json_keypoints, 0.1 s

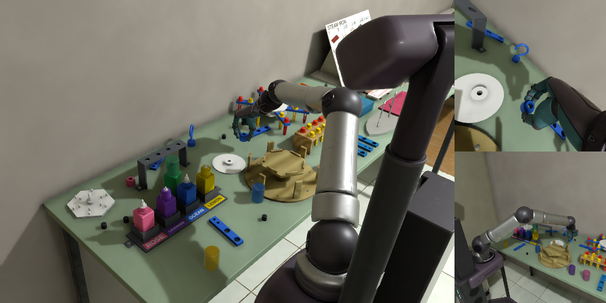R 625 -378 59, 0 1 -100, 99 12 0, 23, tips 15 26 124, 24 63 126, 6 64 125, -10 40 60, -21 39 54. Base. Camera -188 667 880, 54 -63 -56, -74 -67 5
{"arm": {"points": [625.5, -378.6, 179.0, 603.7, -380.4, 59.1, 646.2, -375.1, 58.9], "thumb": [14.8, 25.6, 124.1], "index": [24.0, 63.1, 125.6], "middle": [5.6, 63.7, 124.7], "ring": [-9.6, 40.3, 59.8], "little": [-20.9, 39.3, 53.8]}, "base": [0.0, 0.0, 0.000]}

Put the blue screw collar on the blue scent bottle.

{"arm": {"points": [615.8, -341.3, 245.0, 601.9, -345.2, 125.0, 628.1, -335.7, 124.9], "thumb": [16.8, 39.6, 121.1], "index": [22.8, 56.0, 123.5], "middle": [5.5, 57.6, 122.3], "ring": [-9.6, 41.3, 57.6], "little": [-20.8, 40.2, 52.3]}}
